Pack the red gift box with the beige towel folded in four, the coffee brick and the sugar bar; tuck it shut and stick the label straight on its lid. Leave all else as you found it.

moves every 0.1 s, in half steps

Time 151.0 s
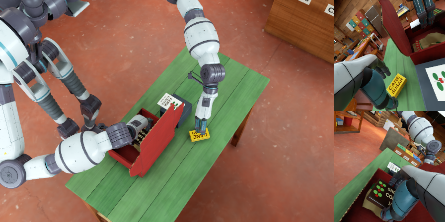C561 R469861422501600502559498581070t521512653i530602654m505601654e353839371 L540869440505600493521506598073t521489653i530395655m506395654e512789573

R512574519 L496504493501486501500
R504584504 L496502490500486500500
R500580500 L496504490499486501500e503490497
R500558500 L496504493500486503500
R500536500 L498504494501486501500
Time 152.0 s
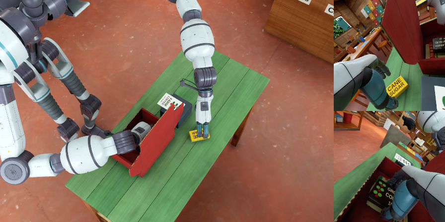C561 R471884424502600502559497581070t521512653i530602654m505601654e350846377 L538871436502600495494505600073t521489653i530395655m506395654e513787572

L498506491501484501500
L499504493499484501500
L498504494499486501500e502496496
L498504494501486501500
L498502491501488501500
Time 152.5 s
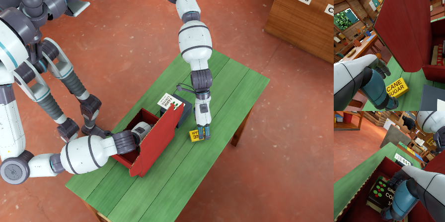C561 R471883424502600502559497581070t521512653i530602654m505601654e350846377 L537872434501600496479504598073t521489653i530395655m506395654e513787570

L499504496500494500500
hold
hold
hold
L500524497
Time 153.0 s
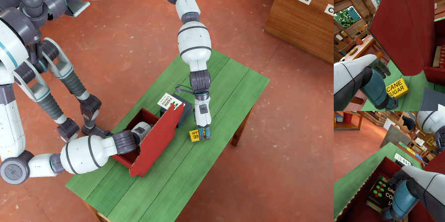C561 R471884424502600502559497581070t521512653i530602654m505601654e350846377 L537873434501600496477504597073t521489653i530395655m506395654e513787570

Rt501511500i499495500m500499500 L500548497
Rt500499500i500504500m500506500 L501552499
Rt500494500i500509500m500510500 L503538500500500500500
Rt500493500i500509500m501509500 L501530501
R499502501t500493500 L500522500
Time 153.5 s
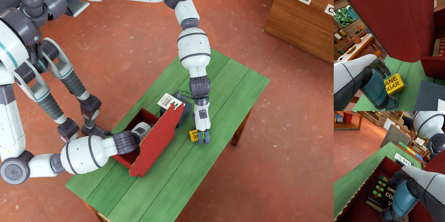C561 R471884424502600502559497581083t521507653i530610654m506610654e350846377 L538884433501600497477504597073t521489653i530395655m506395654e512793567

Rt500497500i500502500m500501500 L499512499
hold
Rt500501500i500499500
hold
hold
R499470499 Lt500496500i500503500m500503500
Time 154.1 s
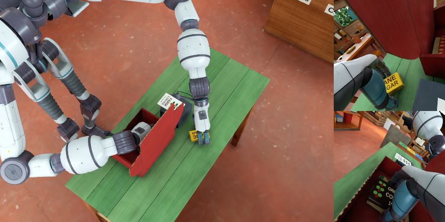C561 R471884424501600502559497581086t521505653i530611654m506611654e350846377 L537885433501600496477504597073t521489653i530395655m506395654e512794567

R499440499 Lt500495500i500505500m500505500
R499428496 Lm500505500
R499432496 Lt500496500i500505500m500505500
R495434494 Lt500496500i500505500m500505500
R492438488 Li500505500m500505500
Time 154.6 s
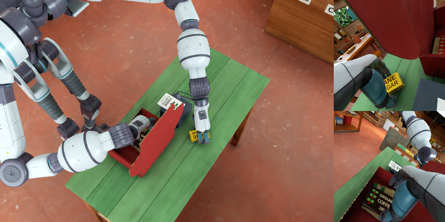C561 R470865423502600502559497581086t521505653i530611654m506611654e353841373 L537885433501600497477504597060t521484653i530403655m506403655e512793567

R482446476 Lt500496500i500505500m500505500
R471452461 Lt500496500i500505500m499500500
R455462443 Lt500495500i500505500m500499500
R445472429 Lt500495500i500505500m500498500
R438478421 Lt500495500i500499500
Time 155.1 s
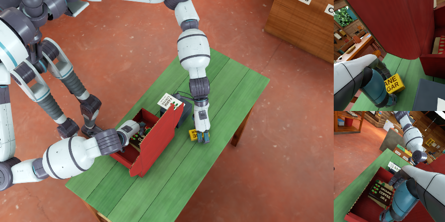C561 R459854409502600502559497581086t521505653i530611654m506611654e343834366 L537885433501600497477503597052t521480654i530410655m506404655e512793567

R437478420 Lt500495500
R437478420 Lt500495500
R437478420 Lt501495499i500505499m500502499
R437480420 Lt501487498i500512498m500505499
R437480420 Lt502479495i500516497m500508498
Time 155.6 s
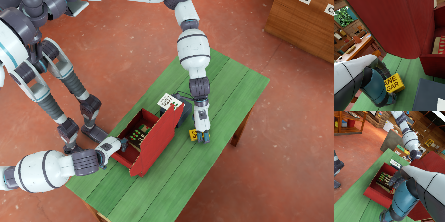C561 R442848387502600503559496581086t521505653i530611654m506611654e323823360 L537885433501600497477504597046t521475653i530410654m506407654e512794567

R437478420499498501500 Lt502478495i500516497
R442480426 Lt502477495i500517497m500506499
R465488454
hold
Li499517496
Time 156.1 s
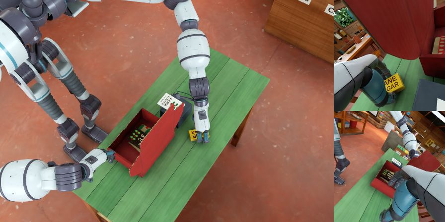C561 R432844375502600502558497581086t521505653i530611654m506611654e311816358 L537885433501600496477504597044t521474653i530410655m506408654e512794567

hold
L503496503e501490499
L508476506
L515452514
L518440527500504500500
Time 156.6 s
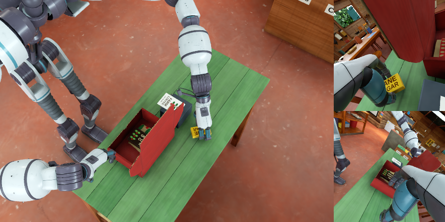C561 R432844375502600502558497581086t521505653i530611654m506611654e311815358 L539879435501600496477504597044t521474653i530410655m506408654e513790569

L522438540500510500500
L522440555501516501500
L520442568501520501500
L514442573500524503500
L503448570500526503500e486476557
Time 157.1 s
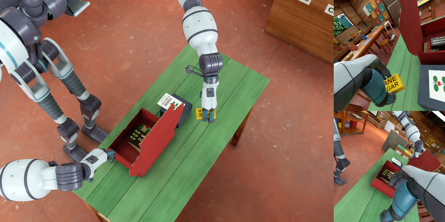C561 R432844375502600502558497581086t521505653i530611654m506611654e311815358 L544863452501600496495504600044t521474653i530410655m506408654e511783583

L485458561501526501500
L465466555501528501500
L445476549501530501500
L431480542501532501500
L418488537501534501500e487492533
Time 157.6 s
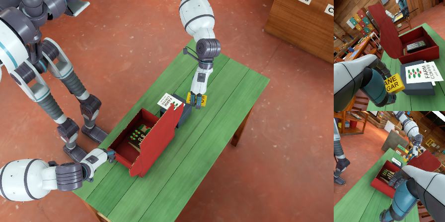C561 R432844375502600502558497581086t521505653i530611654m506611654e311815358 L531856466500600496522504597044t521474653i530410655m506408654e506780597

L412490530500534503500e488492529
L411492520501532504500t504477495e493498517
L413496507503532503500e498502504
L417498488501524501500e504504489
L424498471501516501500e510504478
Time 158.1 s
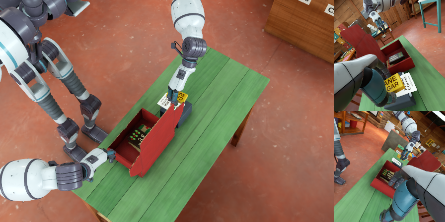C561 R432844375502600502558497581086t521505653i530611654m506611654e312815358 L509854468499600496547504588044t522474653i530410655m506409654e504779601

L428502454501510501500e517508461
L433502439501508501500e522512446
L436500428500506503500e524510433
L437504422500506503500e524512428
L438504421499506501500e523512424
